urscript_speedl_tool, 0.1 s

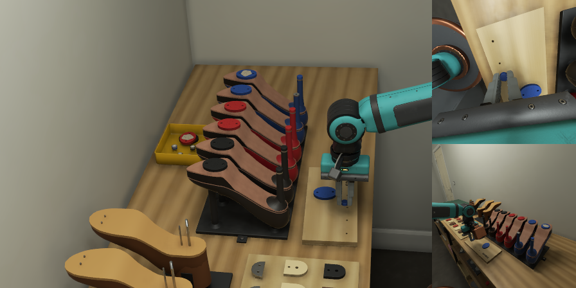R 222 1104 1390, 0 100 -1, -98 0 20, 14. Base. Camera 1174, -5 55 83, 100 8 0

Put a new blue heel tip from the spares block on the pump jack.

speedl(in_tool([-0.183, 0.093, -0.185, 0.00, 0.00, 0.00]), a=5)
rq_move(255)
set_base([0.000, 0.000, 0.00])
